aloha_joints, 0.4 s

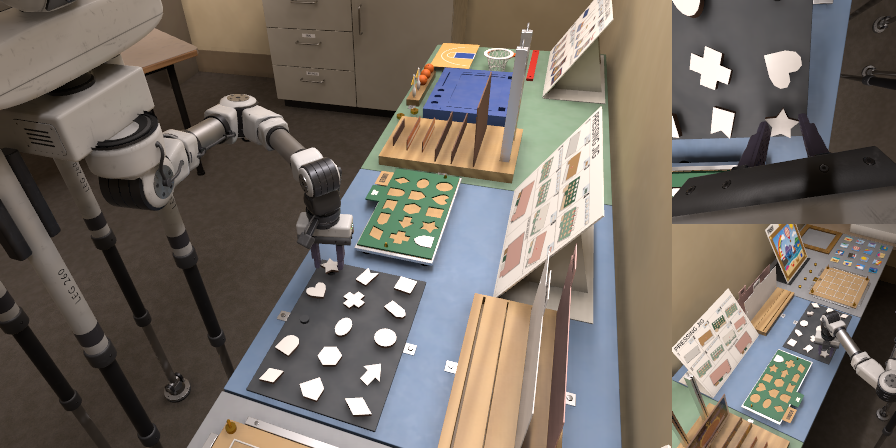R joints -97 82 95 136 99 92 39, 532 154 30, 0 0 -100, -98 -20 0, 40. Torso joints 643. Base. Camera 896 -564 786, -33 70 -63, 93 37 -8
[-1.687, 1.435, 1.661, 2.380, 1.728, 1.609, 0.674, 0.37, 0.643, 0.000, 0.000, 0.000]

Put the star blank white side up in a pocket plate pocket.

[-1.645, 1.470, 1.540, 2.235, 1.631, 1.658, 0.697, 0.28, 0.644, 0.000, 0.000, 0.000]
